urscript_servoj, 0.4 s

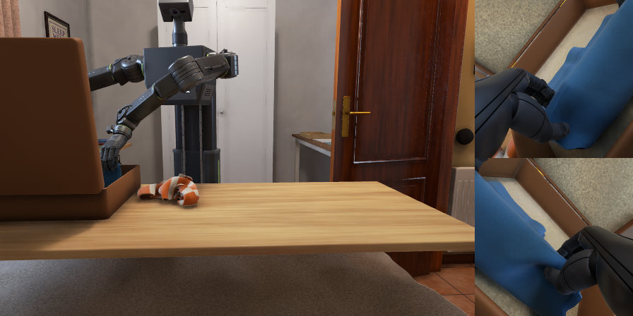R joints 45 71 -78 108 37 -22 37, 489 -275 887, 16 8 -98, 88 44 18, 2, tips 15 39 101, 14 55 105, 3 52 105, -11 49 103, -24 49 92. L joints 81 -4 -121 97 36 -81 122, 436 -100 888, 9 1 -100, -100 -2 -9, 25, tips 12 -21 105, 18 -58 105, 3 -58 105, -10 -58 103, -23 -60 92. Torso joints 795. Base. Camera 1378 597 1090, -96 -25 -15, -25 97 0
servoj([0.7869, 1.2372, -1.3615, 1.8848, 0.6383, -0.3863, 0.6458]) # right
rq_move(249) # right
set_thumb([0.015, 0.039, 0.101]) # right
set_index([0.014, 0.055, 0.105]) # right
set_middle([0.003, 0.052, 0.105]) # right
set_ring([-0.011, 0.049, 0.103]) # right
set_little([-0.024, 0.049, 0.092]) # right
servoj([1.4140, -0.0737, -2.1049, 1.6918, 0.6211, -1.4098, 2.1262]) # left
rq_move(177) # left
set_thumb([0.012, -0.021, 0.105]) # left
set_index([0.018, -0.058, 0.105]) # left
set_middle([0.003, -0.058, 0.105]) # left
set_ring([-0.010, -0.058, 0.103]) # left
set_little([-0.023, -0.060, 0.092]) # left
set_torso([0.795])
set_base([0.000, 0.000, 0.0000])

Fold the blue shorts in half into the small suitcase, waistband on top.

servoj([0.7856, 1.2374, -1.3599, 1.8853, 0.6360, -0.3869, 0.6488]) # right
rq_move(255) # right
set_thumb([0.018, 0.064, 0.084]) # right
set_index([0.017, 0.032, 0.096]) # right
set_middle([0.004, 0.042, 0.101]) # right
set_ring([-0.011, 0.047, 0.102]) # right
set_little([-0.023, 0.050, 0.092]) # right
servoj([1.4228, -0.0661, -2.0957, 1.6943, 0.6316, -1.4048, 2.1143]) # left
rq_move(137) # left
set_thumb([0.012, -0.014, 0.105]) # left
set_index([0.018, -0.065, 0.105]) # left
set_middle([0.003, -0.065, 0.105]) # left
set_ring([-0.010, -0.065, 0.103]) # left
set_little([-0.023, -0.067, 0.092]) # left
set_base([0.000, 0.000, 0.0001])
